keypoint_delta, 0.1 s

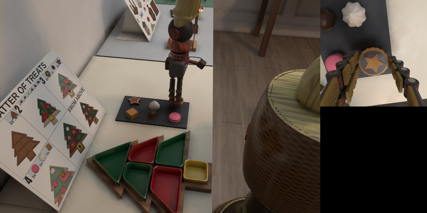R 73 645 810, 1 100 0, 27 0 96, 53. Camera 1481, 1 65 76, 100 -1 0

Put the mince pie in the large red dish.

R497467476502501503498501495
